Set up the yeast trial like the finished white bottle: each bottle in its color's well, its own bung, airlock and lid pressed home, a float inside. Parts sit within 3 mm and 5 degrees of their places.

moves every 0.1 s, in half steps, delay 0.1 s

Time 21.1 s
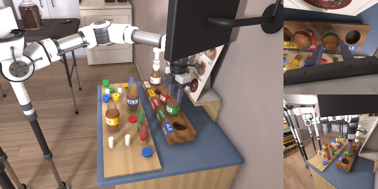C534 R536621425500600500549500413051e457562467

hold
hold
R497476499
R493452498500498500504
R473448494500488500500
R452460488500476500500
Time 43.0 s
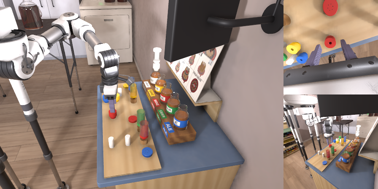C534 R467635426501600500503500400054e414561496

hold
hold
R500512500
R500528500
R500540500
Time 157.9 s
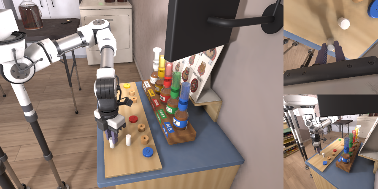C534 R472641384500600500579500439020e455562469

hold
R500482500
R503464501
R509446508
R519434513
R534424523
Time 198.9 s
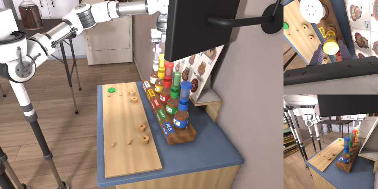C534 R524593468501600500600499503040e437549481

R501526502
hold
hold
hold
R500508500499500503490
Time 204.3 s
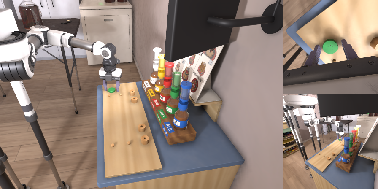C534 R458649483500600500599500486058e372576500

hold
hold
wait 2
R500504500500498500496
hold
hold
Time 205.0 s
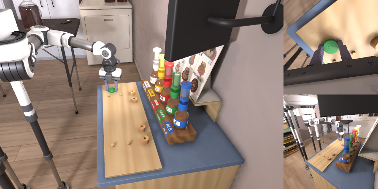C534 R458649483500600500599500486039e371576500

R502476499
R505446496
R512418490e513466500
R522406483
R534404475
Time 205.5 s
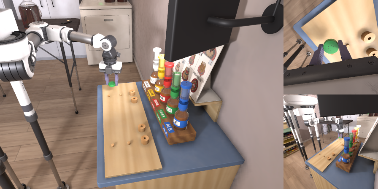C534 R461633481500600500599500486039e374569500

R542408466
R550416459
R557424455
R564430450498502501500
R567436447
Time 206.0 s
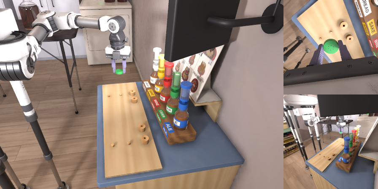C534 R475611470499600500599501486039e391557499

R573444445
R574448443
R576452442
R576456440
R577460440
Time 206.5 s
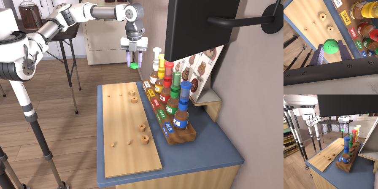C534 R495596455499600500599501486039e416548492

R577462440499500498500
R577462440
R577464440
R579466439
R579468439
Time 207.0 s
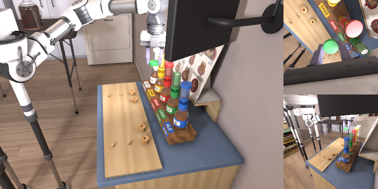C534 R517586439499600500599501486039e439543478

R579472439
R576480440
R559500454
R541516470
R521516487
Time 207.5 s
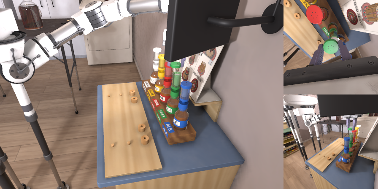C534 R535584425499600500599501486039e455543461

hold
hold
hold
R497510503500500500504
R497522503
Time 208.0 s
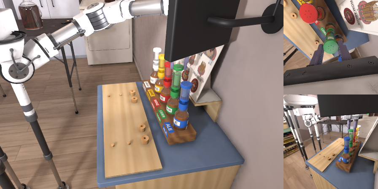C534 R535585425500600500599500486039e455544461

R497528503
R498526501
R500520500
R500514500
R500520500
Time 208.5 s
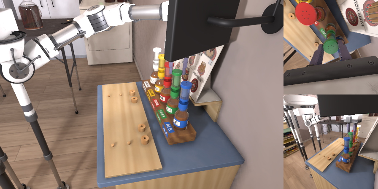C534 R535590425501600500599499486039e455546463

R500530500
R500536500
R501530502
hold
hold
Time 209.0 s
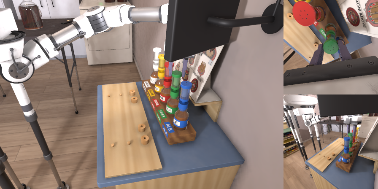C534 R535593425501600500599499486039e455548463

hold
R500526500
R500524500501500502490
R502510499
R503498501
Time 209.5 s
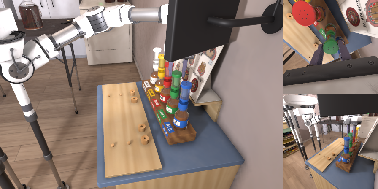C534 R535593425501600500599499486039e455548463

R501494502
hold
R498496501
R500500500
hold
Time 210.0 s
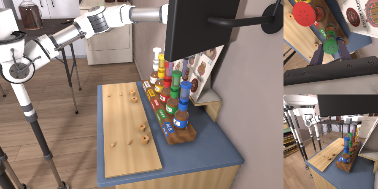C534 R535593426500600500599500486039e455548463

R500498500500500500516
hold
hold
hold
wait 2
R500502500
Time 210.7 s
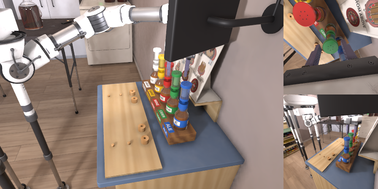C534 R535592425500600500599500486055e455547463

hold
hold
hold
hold
R498476501
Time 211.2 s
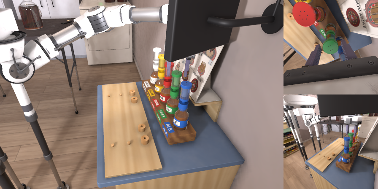C534 R535592425500600500599500486055e455547463

R496452499500500500525
R476448497
R455458496
R434468496
R418474492
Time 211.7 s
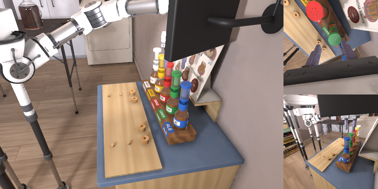C534 R528582425500600500599500486059e449541466

R410478493
R407480492
R407484492
R413488492
R431500495
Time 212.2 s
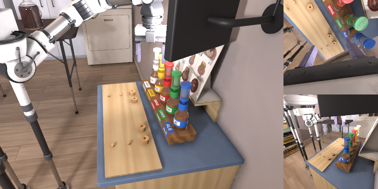C534 R504576423501600500599499486080e434536477

R453510496
R478510497
R493504498
hold
hold
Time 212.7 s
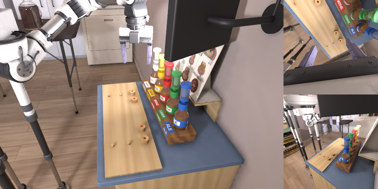C534 R495578422500600500599500486080e430537480

R522500491490496501479
R545498482480490504500
R559498475474486504500e535520485
R566496471471486503500
R568494470468486500500
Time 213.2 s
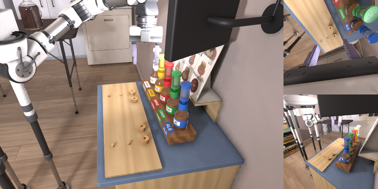C534 R507577417498598482600501495059e438541477

R571496471468484500500
R571498471470484499500
R570498469470484497500
R570500469470484497500
R570502469470484497500
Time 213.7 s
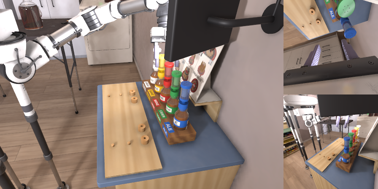C534 R526576408504589455600501510059e448551473

R569510472469484495500
R564518476471486495500
R546528481480490496500
R528534489489494497500
R513522494495496497500
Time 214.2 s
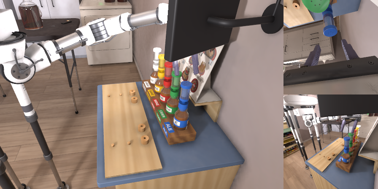C534 R541582403512577438598501520059e454562470

R504508499
hold
hold
R500514500
R500528500
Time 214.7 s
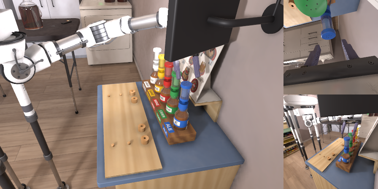C534 R541584402513577437598500521059e453563471

R500534500
R500530500
R500518500
hold
hold
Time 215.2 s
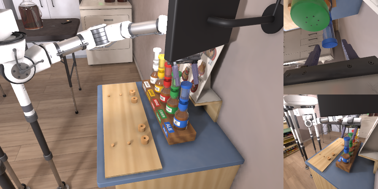C534 R541590402513577437598500521059e453567472

R500500500500500500478
hold
hold
hold
hold
hold
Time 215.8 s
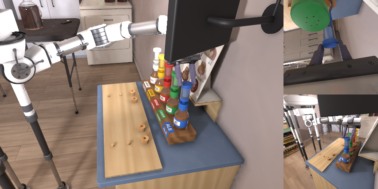C534 R541590402513577437598500521040e453567472

R500500500500500500496
hold
hold
hold
R500496500
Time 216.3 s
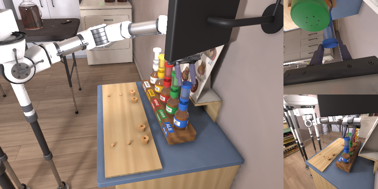C534 R541590402513577437598500521040e453567472

R500492500
hold
R499492498
R501496497
hold
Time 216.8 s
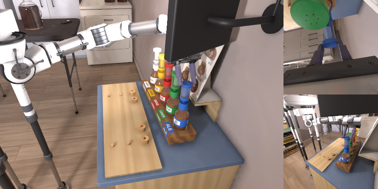C534 R541589402513577437598500521040e453566471

R500500500
R498502501
R498502501
R500500500
R500500500
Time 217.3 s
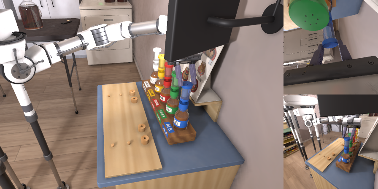C534 R541590402513577437598500521040e453566472

hold
hold
hold
R500500500500500500515
hold
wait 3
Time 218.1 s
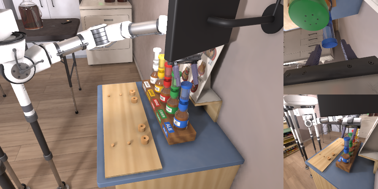C534 R541590402513577437598500521055e453566471

hold
hold
R499476509
R494454521504500501504
R488452548516500503500
R481464573523500505500
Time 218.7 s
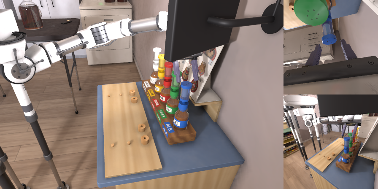C534 R540584405513579440598500521055e452561471

R477476587525500505500
R477484591527500506500
R477488593529500505500
R478492595529500505500e477458507
R476494596529500505500
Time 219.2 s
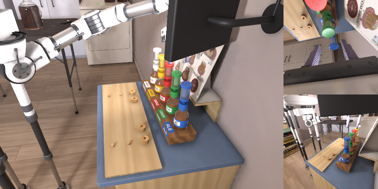C534 R534578429509592461598500521059e446550474

R476496596530500507500
R478500595530500507500
R477504593527500506500
R477508593527500506500
R478516589527500506500
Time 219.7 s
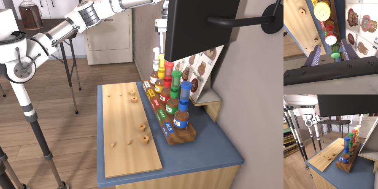C534 R528578456503599486598500521059e440543476

R485528566520500504500
R492536540513500502500
R497524518
hold
hold
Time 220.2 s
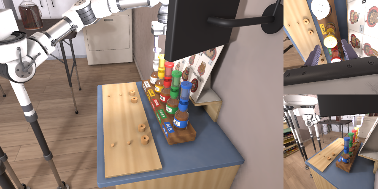C534 R524585468500600499598500521059e438544479

hold
R500500500
R500510500
R499524498
R499534498
R499534498
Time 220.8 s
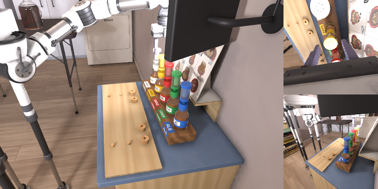C534 R524589468500600499598500521059e437546480

R500524500
R500510500
hold
R500500500500500500478
hold
hold
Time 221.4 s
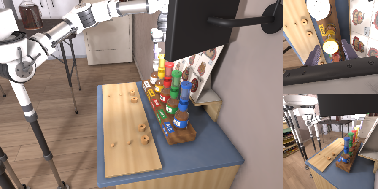C534 R524592468500600499598500521059e437547481

hold
hold
hold
R502500499500500500496
hold
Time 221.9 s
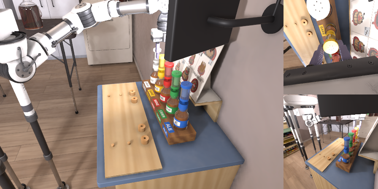C534 R524592468500600499598500521040e437547481

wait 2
R500496500
R500494500
R501492502
R501494502
R501496502
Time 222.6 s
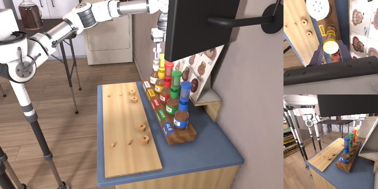C534 R525592468500600499598500521040e437547480

hold
R500500500
R500502500
hold
R500500500
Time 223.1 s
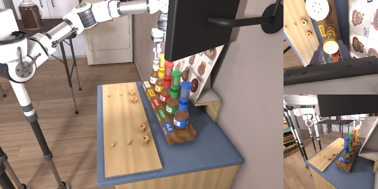C534 R525592468500600499598500521040e437547480

hold
hold
hold
hold
R500502500500500500515
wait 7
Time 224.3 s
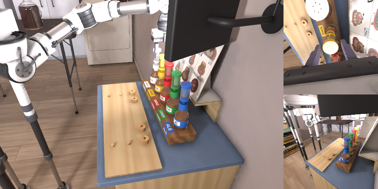C534 R525592468500600499598500521055e437548480

R495476497
R487452493502500499525
R464448486
R440456477
R424464472
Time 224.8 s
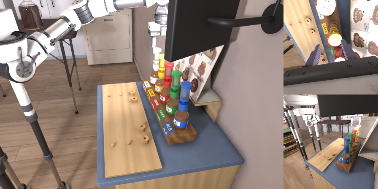C534 R517582465500600500598500521055e431542482

R416472468
R413478465
R413484465498500501500e429480520
R416494468e432484517
R426504471
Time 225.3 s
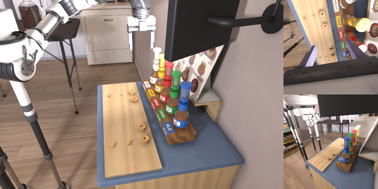C534 R497577457501600500598499521080e416537487

R452506480
R478502490
R492500496
hold
hold
